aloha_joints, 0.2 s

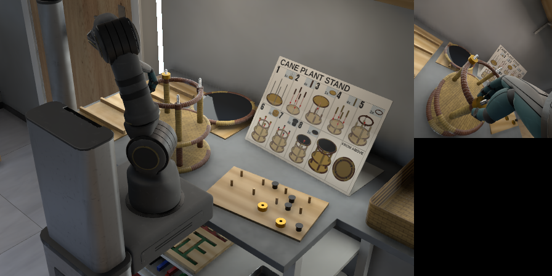R joints 60 -13 123 109 -28 69 105, 293 296 243, 0 0 -100, 87 -49 0, 21, tips 12 23 104, 18 56 105, 3 56 105. Torso joints 583. Base. Camera -671 -830 1005, 63 56 -53, 67 -74 1
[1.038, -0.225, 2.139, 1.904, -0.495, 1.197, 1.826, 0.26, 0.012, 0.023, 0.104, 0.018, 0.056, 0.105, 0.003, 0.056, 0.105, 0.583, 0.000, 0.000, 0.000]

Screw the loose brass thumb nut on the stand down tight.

[1.090, -0.330, 2.142, 1.819, -0.374, 1.292, 1.877, 0.07, 0.014, 0.036, 0.101, 0.017, 0.048, 0.103, 0.003, 0.051, 0.103, 0.583, 0.000, 0.000, 0.000]
